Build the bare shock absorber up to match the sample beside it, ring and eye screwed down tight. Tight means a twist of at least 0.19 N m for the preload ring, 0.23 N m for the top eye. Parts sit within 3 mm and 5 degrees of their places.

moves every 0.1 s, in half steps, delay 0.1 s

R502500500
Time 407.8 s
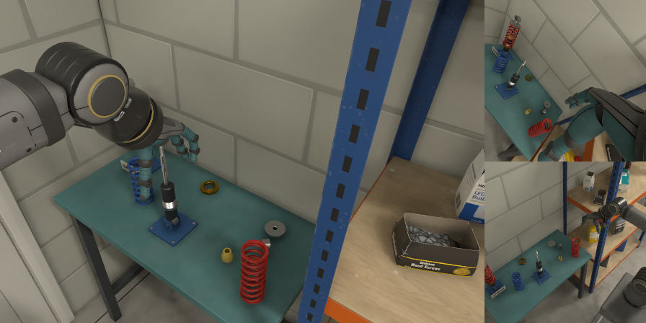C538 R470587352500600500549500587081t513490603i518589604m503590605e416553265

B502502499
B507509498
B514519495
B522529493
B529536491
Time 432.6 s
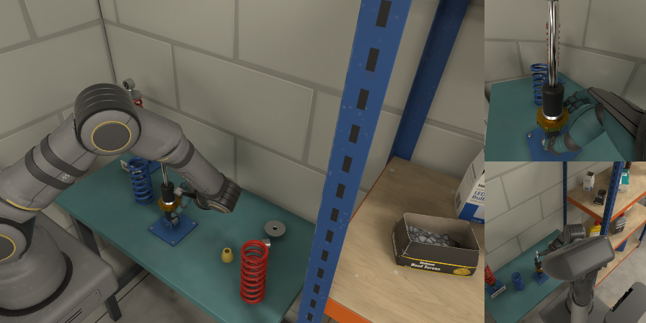C538 R460671421436577501502500600058t513505605i518576605m503575605e448579371

R444500541i500498500
R403498511i500501500m500501500
R408500482
R435500468t505506501i500501500
R496500465t505508501
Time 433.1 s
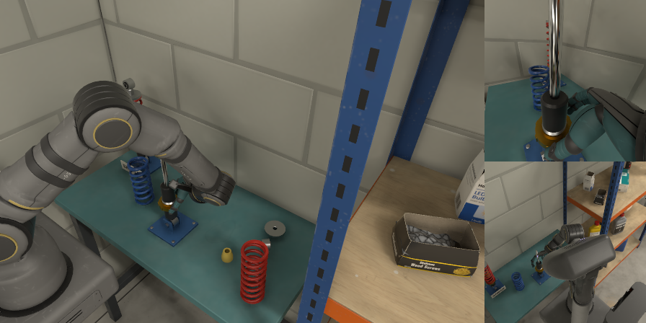C538 R449671425436577501502500600061t510500604i518574606m503574605e444573371

R560500460
R594500476t500501500
R601500504m500495500
R561500531i498492501m501494500
R503500551t500499500i498494500m500498500
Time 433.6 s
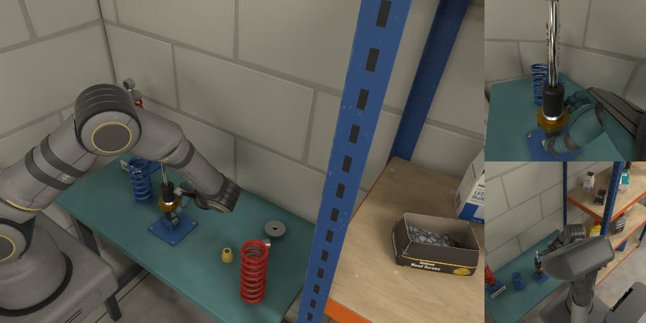C538 R460671421436577501502500600058t513505605i518576605m503575605e448579370

R444500541i499499500
R403500511i500501500m500501500
R408500482
R435500468t505504501
R490500464t510507501
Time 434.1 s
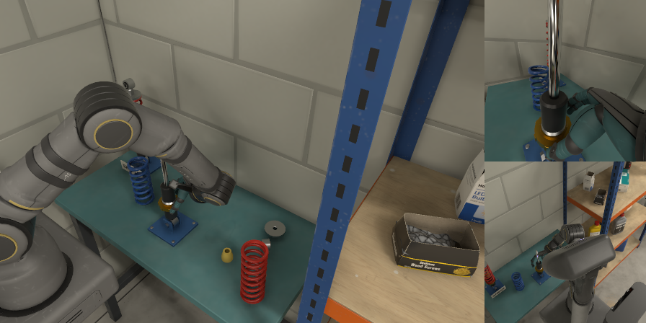C538 R449671425436577501501500600062t508499604i518574606m504574605e444573370

R558500460t504504500
R588498475t501501500
R587500503m498494499
R557502520t499499500i497495500m499492499
R526504527i497495500
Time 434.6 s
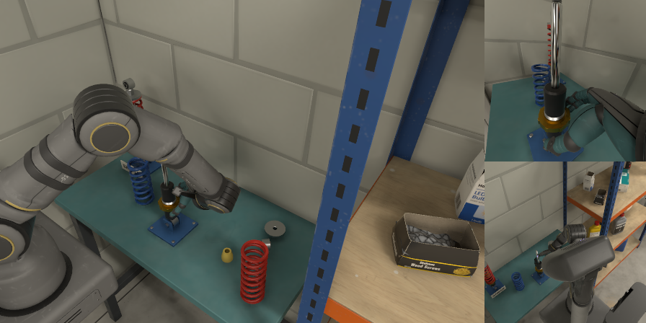C538 R458671421436577501501500600059t514505605i519577605m503575605e448578370

Ri499498500m500499500
Rm500501501
Ri500501500
Rm500501500
R500498500t500499500i500502500m500502500
R496498499501494496500
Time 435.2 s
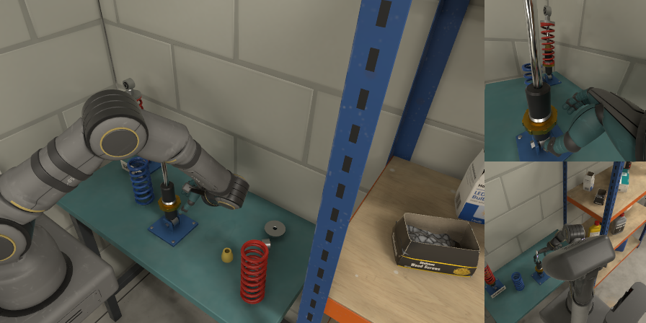C538 R460671424436577501502500600057t513504604i517574605m503574605e448579371

R488498500501488494500e492494511
R475500502504478489500
R467500502505472485500
R461498501505466483500
R459498501505464483500
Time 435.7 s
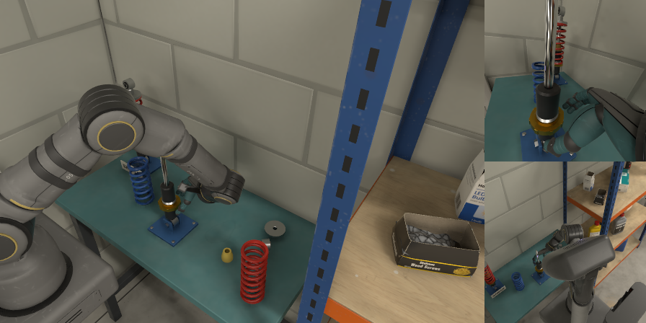C538 R456672424442581494488498599059t513504604i517575605m503576605e446577373

R463498502507470485500
R471500501506476489500
Ri501499500
hold
R498498500
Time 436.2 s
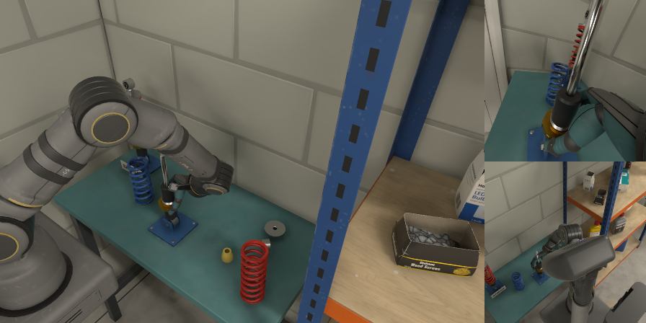C538 R451672424450586488472497596059t513504604i518575605m503576605e444575374

Rt500503500i500497500m500497500
Rt500505500i500495500m500495500
Rt500505500i500495500
Rt500501500i500499500m500500499
Rt501515499i499491500m500495499
Rt502530495i499482498m500490498
Rt504540489i499475495m500486497
Rt504539490m501486498
R500500500500502500500t505538489i499474494m501484497
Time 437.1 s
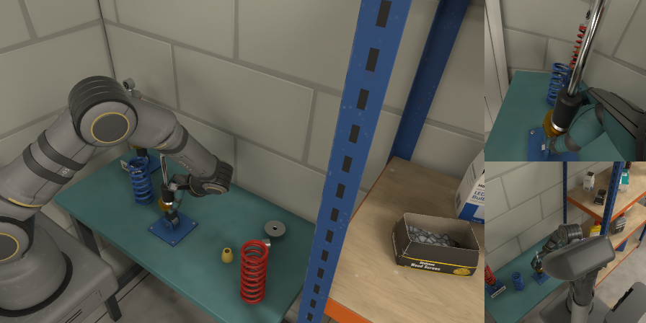C538 R451671423450586488472497596050t512508604i518570605m503572605e443575374

R500500500500514500500t504535491i499477495m501486498
R500500498500526500500t504529494i499481497m501489499
R500500498500540500500t504522496i499486498m500491499
R500500498500546500500t505516498i498490499m500493499
R501500496502550500500t506513499i498493499m500495499
R501500496502550500500t507511500i498494500m500495500
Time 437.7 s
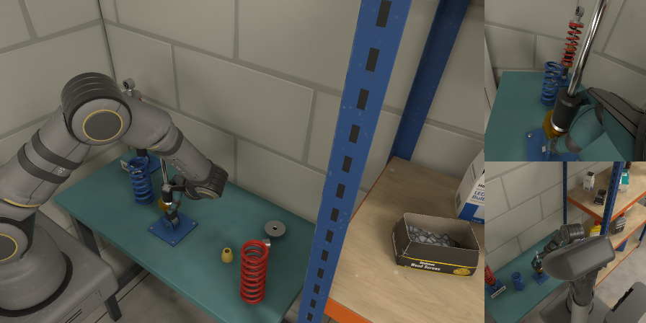C538 R451671424449586498492497600051t510507604i519570605m503572605e441571370

R501500496502552500500t508514500i498492500m500494500
R499500496500552500500t509519499i499488499m500492499
R496500497500552500500t510529495i499482497m500490498
R498500498500550500500t508541489i498475494m500487497
R503500496500548500500t503538489m500487497
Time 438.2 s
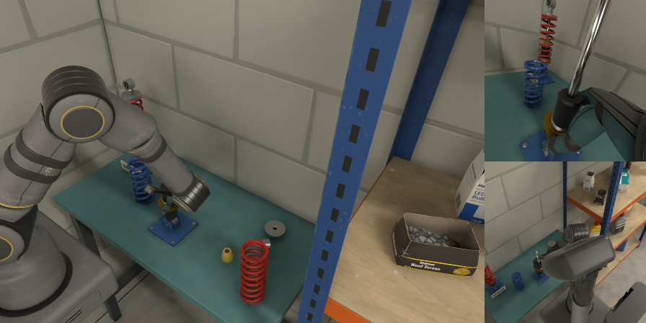C538 R450671424452586516526497596049t514508604i519569605m503571605e437566365

R505500497500544500500t505533492i497479496
R507502497498534500500t507527494i497484497m500489498
Rt505519497i498491499m500491498
Rt500514499i498496500m500493499
Rt500510499i497498500m500494499
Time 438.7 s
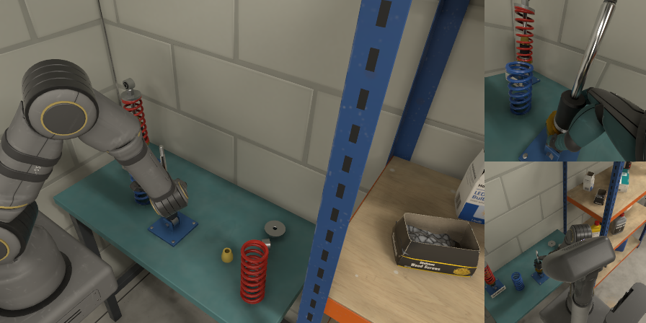C538 R449671424456586527547496588046t512510604i520564605m504573606e435563363

R511504498t501507499i497500500m500494499
Rt501506500i497501500m500495499
Rt500503500i499501500m500497499
Rt500501500i500499500m499500500
Rt500499500i500501500m500501500
Rt500499500i499502500m500501500
R508504499500502500500t499498500i498503500m500502500
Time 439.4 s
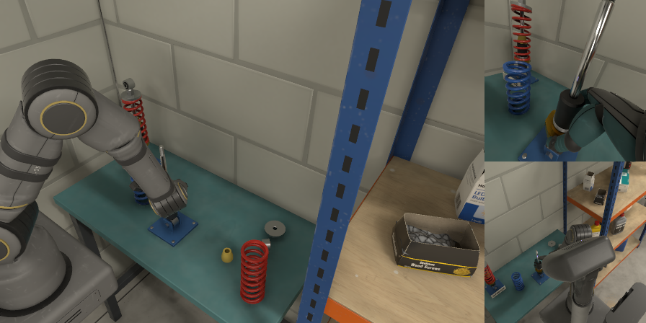C538 R450671423457586527548497588050t512507604i523564605m504575606e435563362

Rt499497500i498504500m500503500
R508502499t500491500i498514501m500508500
Ri497519500m500508500
Rt501494500i493521499m500504499
Rt501498500i494510499m500500499
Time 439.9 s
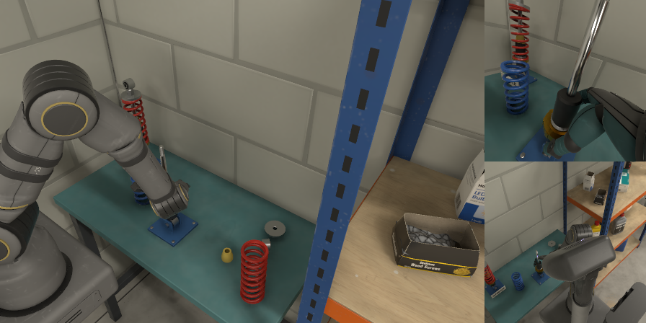C538 R451672423457586527548497587071t512499604i520582605m504583606e435564362

R502494498i498499500m500497500
R509482495i501495501
R518466489i501495501
R527450485
R534438480
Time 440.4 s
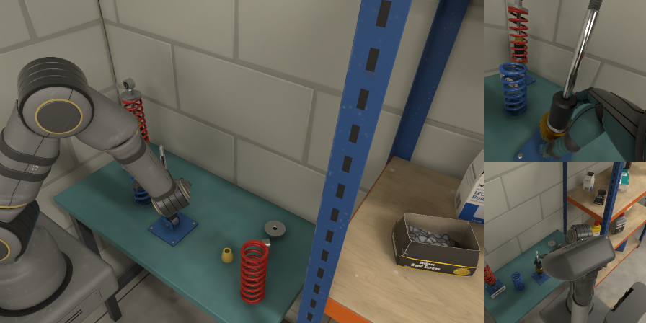C538 R453667422457586527549497587069t512499604i518580605m504580606e432561361

R539430476500502500500
R546444470500508500500t500506500i500495500m500495500
R558474462498518500500t500511500i500489500m500489500
R567508453498528498500t500505501i500497501m500499500
R574534448499538496500t501518499i500489500m500495499
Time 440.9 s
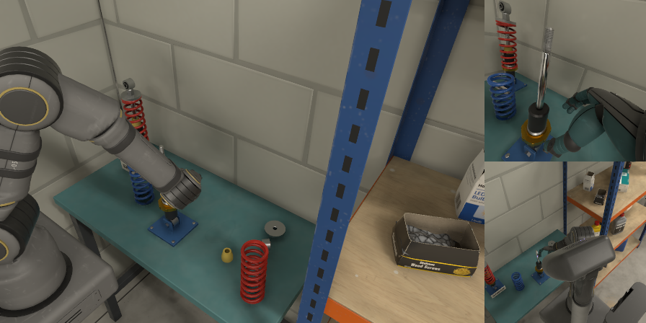C538 R463659416459586530555497583054t513506605i517573606m504573606e427558359

R574548448499544496500t500502500i500497500m499497500
R570554448499546496500t500501499i500500499
R570556451499548496500t500498500i500499500m500499500
R568558451497548495500t500499500i500499500m500498500
R568562451497548495500i500498500
